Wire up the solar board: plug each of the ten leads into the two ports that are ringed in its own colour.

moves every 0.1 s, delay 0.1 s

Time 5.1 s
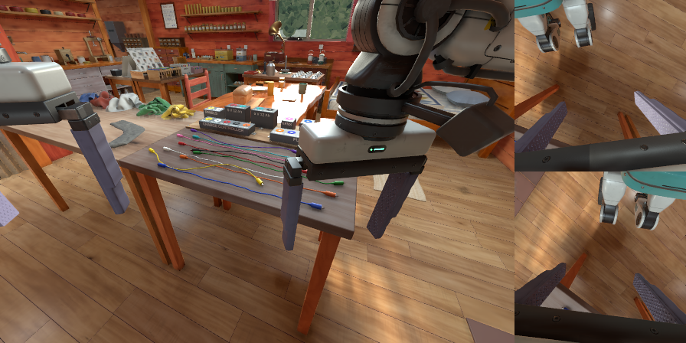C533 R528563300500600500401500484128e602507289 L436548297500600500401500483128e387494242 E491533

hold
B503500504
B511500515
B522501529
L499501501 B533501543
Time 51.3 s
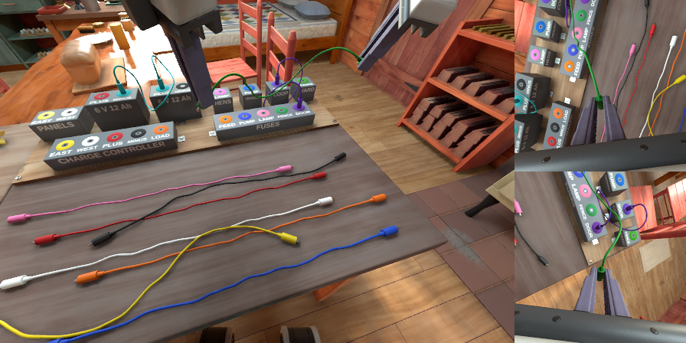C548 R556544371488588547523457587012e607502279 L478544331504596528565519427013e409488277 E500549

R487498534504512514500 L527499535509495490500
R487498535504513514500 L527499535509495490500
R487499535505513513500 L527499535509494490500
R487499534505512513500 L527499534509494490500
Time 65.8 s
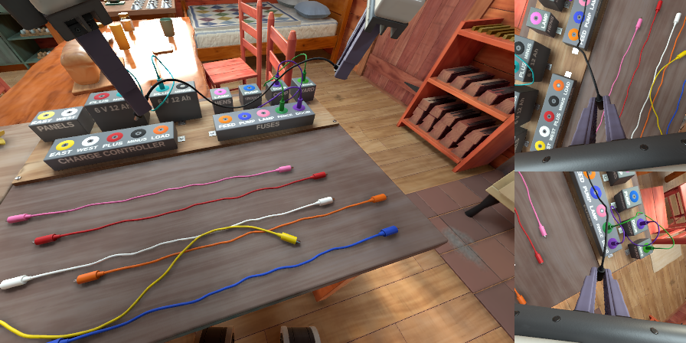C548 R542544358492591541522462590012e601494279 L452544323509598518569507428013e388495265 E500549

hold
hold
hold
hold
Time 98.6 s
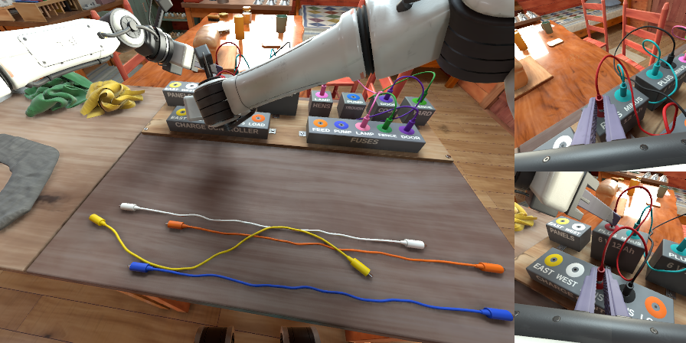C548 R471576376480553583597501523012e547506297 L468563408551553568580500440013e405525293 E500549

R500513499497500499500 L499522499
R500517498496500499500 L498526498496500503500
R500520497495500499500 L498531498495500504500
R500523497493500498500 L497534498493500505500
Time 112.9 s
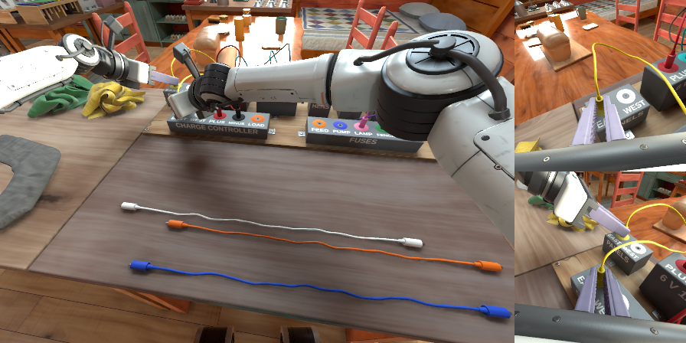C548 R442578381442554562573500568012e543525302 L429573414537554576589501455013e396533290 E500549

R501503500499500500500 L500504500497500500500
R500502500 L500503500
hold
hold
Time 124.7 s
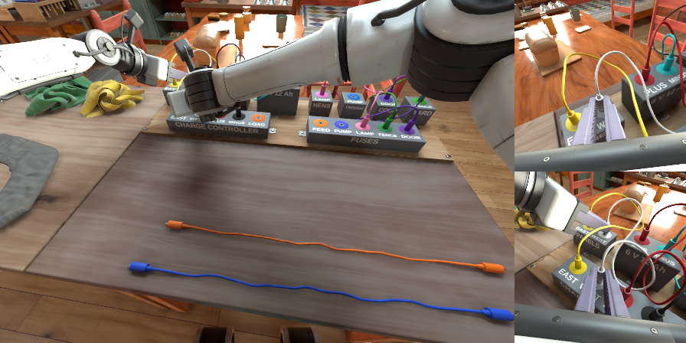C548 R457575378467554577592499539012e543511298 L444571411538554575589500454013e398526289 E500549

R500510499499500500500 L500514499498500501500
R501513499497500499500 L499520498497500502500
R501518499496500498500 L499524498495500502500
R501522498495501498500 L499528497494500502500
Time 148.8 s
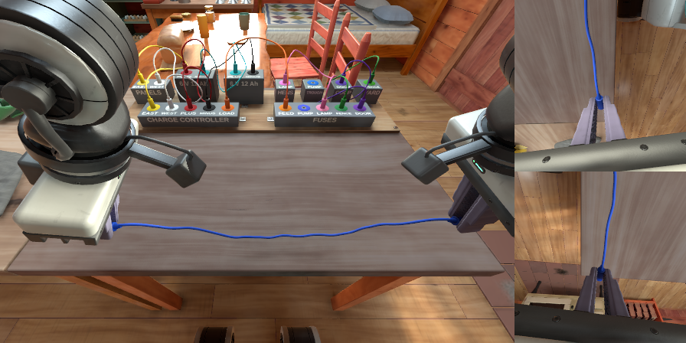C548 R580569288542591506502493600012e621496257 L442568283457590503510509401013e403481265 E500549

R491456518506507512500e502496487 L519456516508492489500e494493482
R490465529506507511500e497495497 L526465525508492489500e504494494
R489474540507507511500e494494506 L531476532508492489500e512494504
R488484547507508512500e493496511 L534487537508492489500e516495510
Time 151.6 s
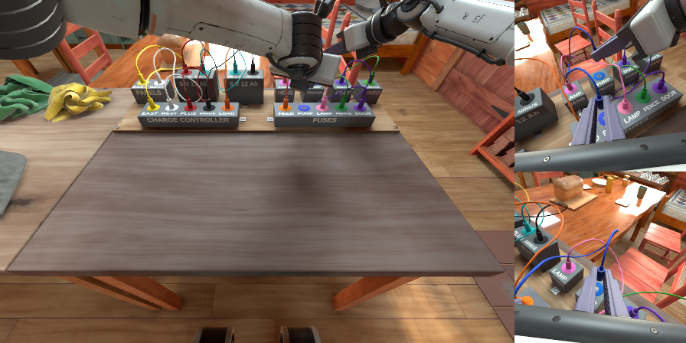C548 R545559417457556571585499553012e592522296 L533564386528556578594503465013e455502293 E500549

R498513502 L500514502501499499500
R498506500 L500506500
R499502500
hold
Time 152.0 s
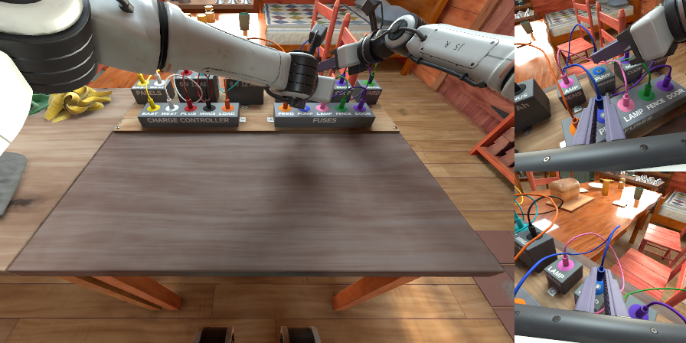C548 R544566418456553573586501551012e593527297 L533571387528553580595500467013e455509296 E500549

hold
hold
hold
R500503500501500500500 L500503500
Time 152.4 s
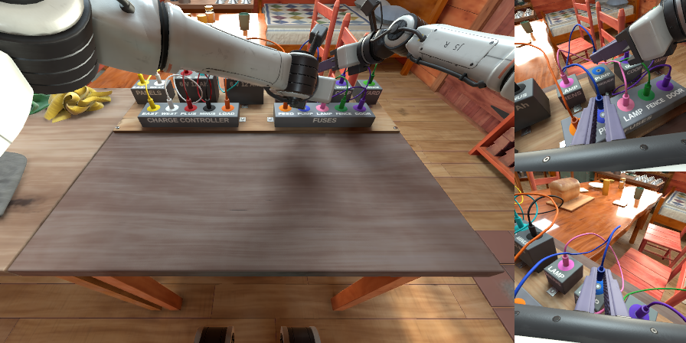C548 R544566418456553573586501551012e592527297 L533571387527553580595500467013e455509296 E500549

R500505500 L500506500499500500500
R500509499 L500509500498500500500
R500511499 L500511500498500500500e498510503
R501511500501500499500 L500510499e497511504
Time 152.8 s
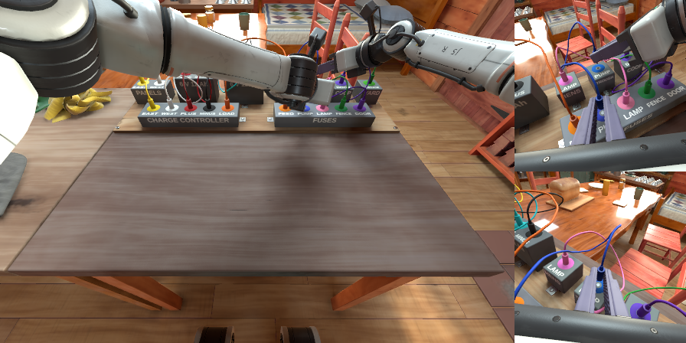C548 R544568418456553573586500551012e593528297 L533573387527554580595500467013e455510297 E500549

R501509500 L499509500e497510504
R500508499 L499508500499500501500e499508503
R500510499498500500500 L499510499498500501500e501506502
R501515499497499499500 L499514499497500501500
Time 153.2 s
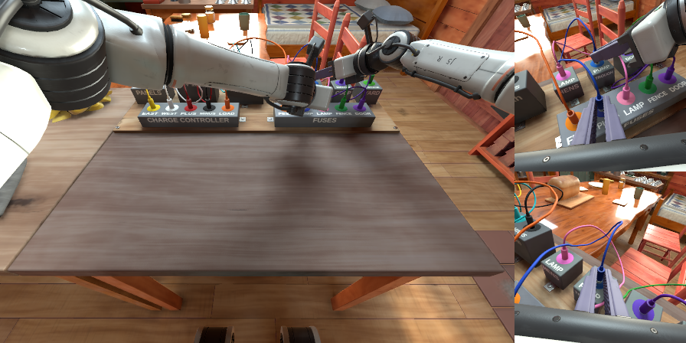C548 R544572418457552574586499551012e594530297 L533576387527555579595500468013e454515298 E500549

R501520499496499498500 L499518498496500501500
R501525499495500498500 L499522498495500502500
R502529498494500497500 L498524497494500503500
R502533497 L498528497493500503500
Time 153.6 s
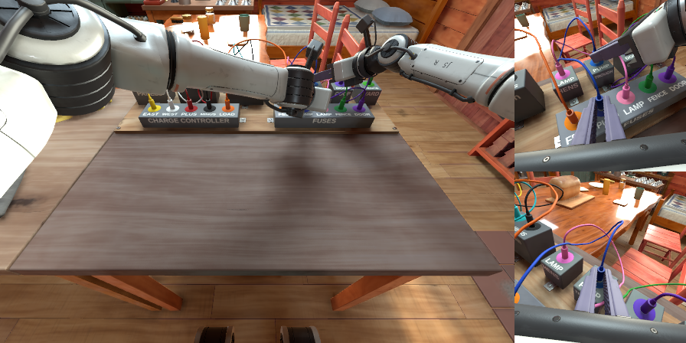C548 R545573419456551574586499551012e593532298 L534578388528555579594499467013e454516299 E500549

R502536497493500496500 L498528496493500503500
R502536497 L498528496
R502533497 L498527497
R502526498493499497500 L498522497495499502500
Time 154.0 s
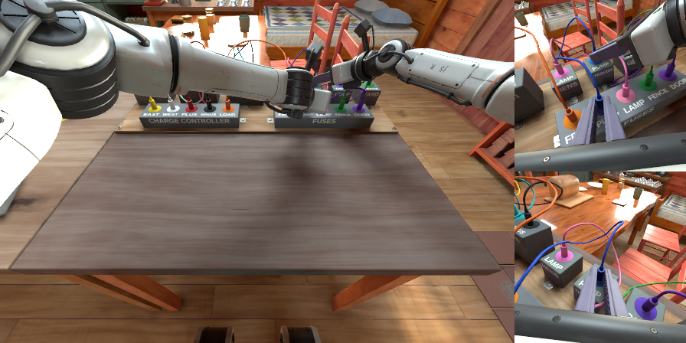C548 R545574420457551575586499551012e593532298 L534579388528555579594500467013e455517300 E500549

R501519499495499498500 L499515498496499502500
R501511499496499499500 L499509499498500501500
R500505500498499499500 L499503500499500500500
R500503500 L499502500
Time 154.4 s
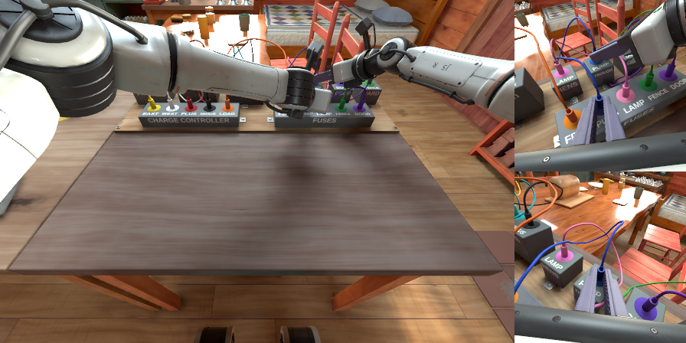C548 R544573419456551574586500551012e594531297 L534578387528555579594500467013e453516299 E500549

hold
hold
R500503500499500500512 L499502500500500501512
hold
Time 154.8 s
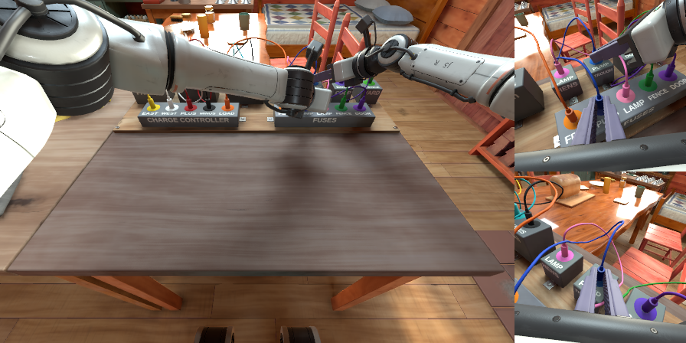C548 R544573418456552573586499552012e593531297 L534578387528555579594500467013e453516299 E500549

hold
L500501500499500500500
hold
hold
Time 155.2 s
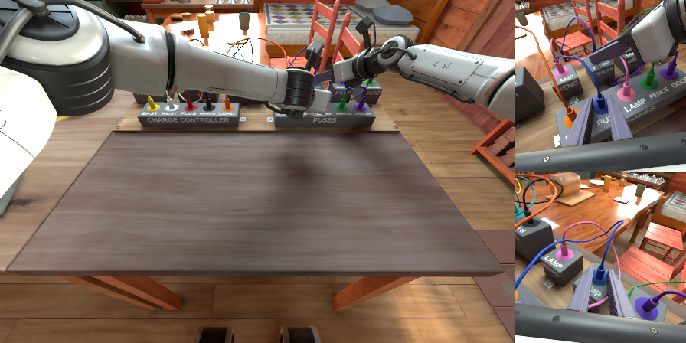C548 R544574418456553573586500552024e593531297 L533579387527556579594500467025e453516298 E500549

R501498499 L500497499
R501495498 L500494498
R503490496 L498487495e498488497
R504484493 L497478492
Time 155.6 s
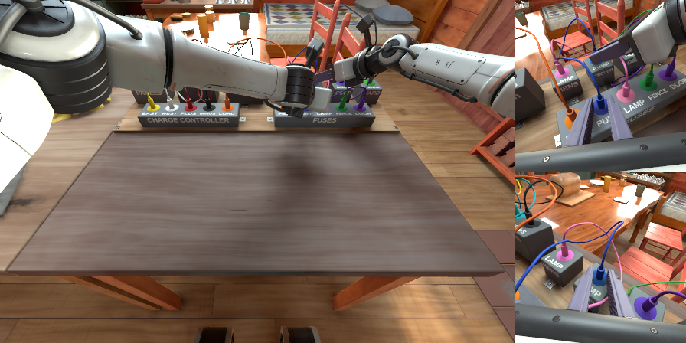C548 R545573418456553573586500552024e595530296 L533577386528556578594500467025e453513298 E500549

R506475489 L495468488
R507469486 L493460485500499500500
R508466483499501500500 L489456482
R508466481499502499500 L485456480499499500500e480467486
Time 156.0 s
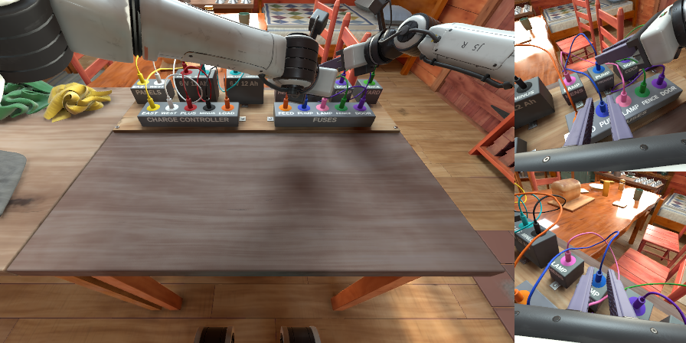C548 R547563413456553573586500552024e599523293 L531564381527555579595500467025e449505295 E500549

R507467478498503499500 L478460479498499500500
R506471473497503499500 L469468478498499501500
R504477468497503499500e515470474 L461478478497499501500
R502483463498504499500 L456486479497499501500
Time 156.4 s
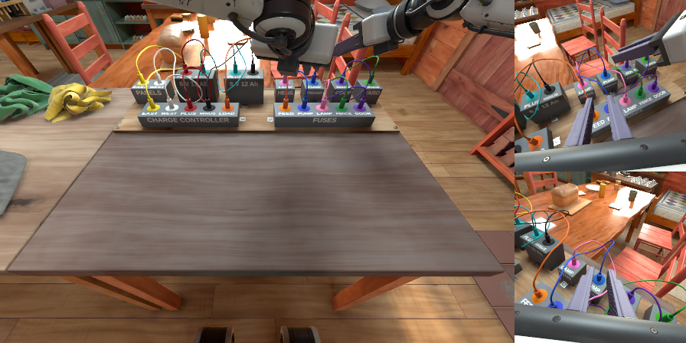C548 R551548404460555573588500548024e606511285 L521546372526557578595500469025e437492289 E500549

R501489461498504499500 L453492479498498501500
R500493460497504499500e516488474 L452496480498498501500e457491480
R499495459496504499500e518498477 L451497481497498501500e457494478
R498495459497504499500e518503478 L451497480497498501500e457499478
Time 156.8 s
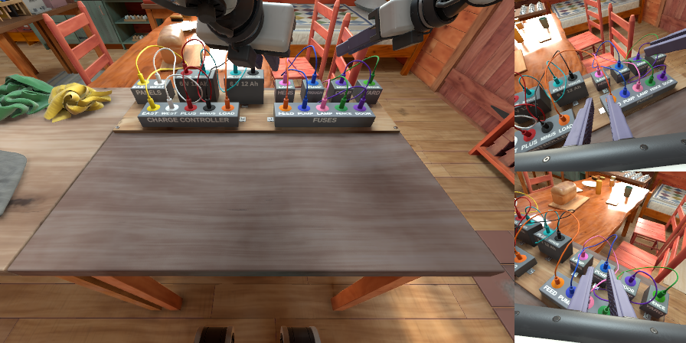C548 R552543387466558574591500542024e614501272 L502541362524559577596500471025e418487281 E500549

R499495460497503499500e516501478 L451498480497498501500e457502476
R499496459497503499500e513498478 L451498481497498501500e458505473
R498496459497504499500e511497478 L451497481497498501500e459509471
R498496459497504499500e509498480 L451497481e460513470
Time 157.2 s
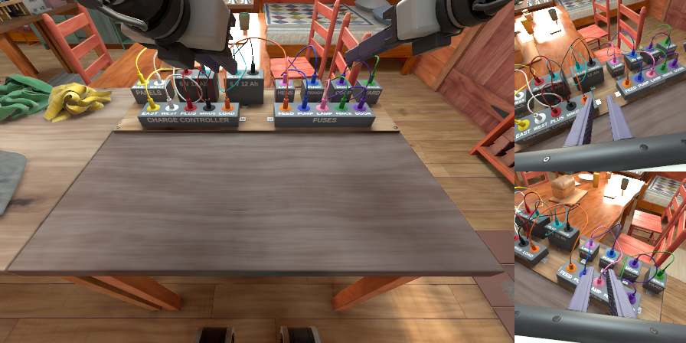C548 R551540368471561574593500537024e621501262 L480540353522562575596500473025e399487269 E500549

R499496460497504499500 L452497481497499501500e462516469
R499496461497504499500e509504485 L453498481497498501500e465519469
R499496465497504499500e508507490 L457498483497498501500e471520472
R499496471497503499500e504502492 L465498486497498501500
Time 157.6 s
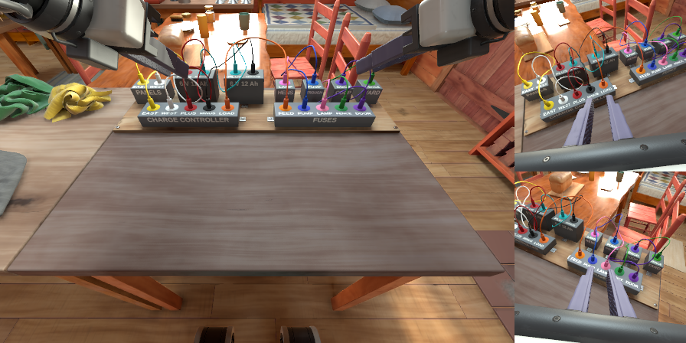C548 R551538348477564573595500530024e626503253 L457538342520565574597499475025e379497252 E500549

R499498478497503499500 L474499490
R500499486 L483499494499499501500
R500500493498501500500 L491500497499499501500
L497500499
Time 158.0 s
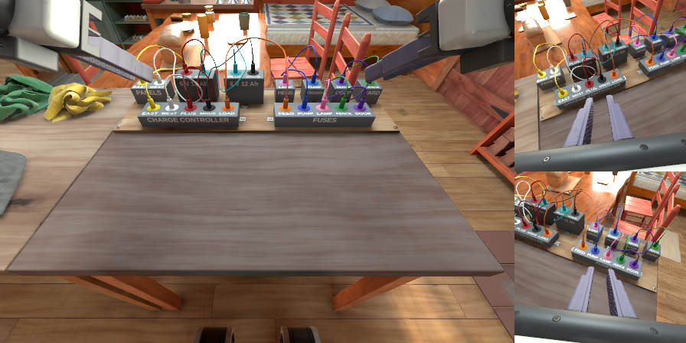C548 R551537340480566573596499527024e627502251 L448537338518566572597499476025e374502247 E500549

hold
hold
hold
R500500500
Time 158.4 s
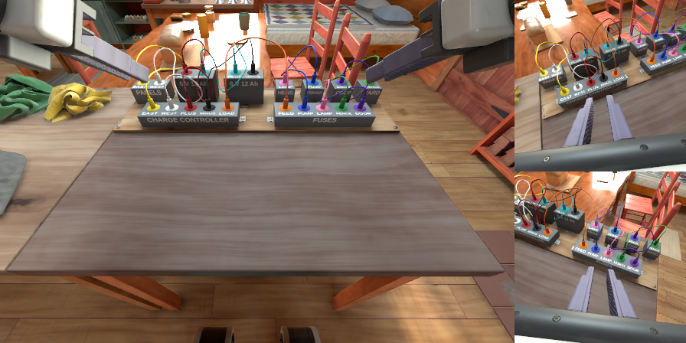C548 R551537340481567572597500526024e627502251 L447537338517567572597500477025e374502247 E500549

hold
hold
hold
hold
